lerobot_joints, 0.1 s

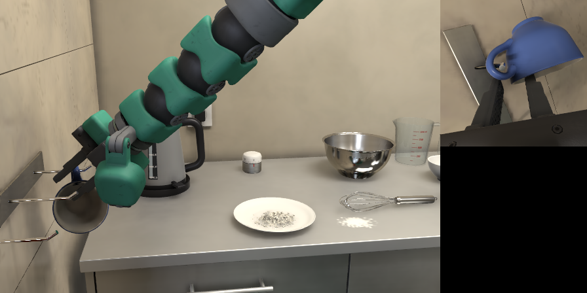R joints -13 12 3 24 -84 -5 -25, 737 214 228, 66 40 -64, -53 -35 -77, 28. Torso joints 440. Camera 141 581 478, 60 -75 -28, -79 -62 -1
{"j1.pos": -13.2, "j2.pos": 12.3, "j3.pos": 3.0, "j4.pos": 24.2, "j5.pos": -84.1, "j6.pos": -4.5, "j7.pos": -25.1, "grip.pos": 25, "t1.pos": 440.3}

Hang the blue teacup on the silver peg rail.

{"j1.pos": -11.9, "j2.pos": 10.7, "j3.pos": 3.1, "j4.pos": 25.5, "j5.pos": -84.2, "j6.pos": -4.7, "j7.pos": -26.2, "grip.pos": 25, "t1.pos": 440.3}
